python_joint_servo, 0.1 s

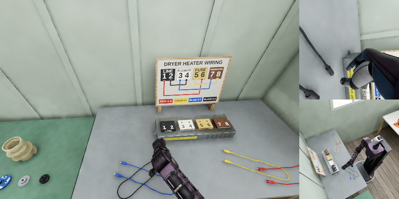R joints 7 12 -35 100 -22 -65 2, 472 -94 877, 26 -49 -83, 88 47 0, 12, tips 12 22 105, 12 56 106, 5 37 62, -8 34 55, -18 33 50. Torso joints 810. Base. Head -3 42. Camera 134 -6 1537, 74 -4 -67, -5 -100 0
arm.servo_j([0.118, 0.214, -0.605, 1.749, -0.378, -1.128, 0.043])
arm.gripper.move(0.012)
arm.move_thumb(0.012, 0.022, 0.105)
arm.move_index(0.012, 0.056, 0.106)
arm.move_middle(0.005, 0.037, 0.062)
arm.move_ring(-0.008, 0.034, 0.055)
arm.move_little(-0.018, 0.033, 0.050)
torso.move(0.810)
base.move(0.000, 0.000, 0.000)
head.move(-0.055, 0.735)

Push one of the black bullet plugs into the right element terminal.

arm.servo_j([0.116, 0.210, -0.622, 1.732, -0.415, -1.119, 0.054])
arm.gripper.move(0.011)
arm.move_index(0.012, 0.057, 0.106)
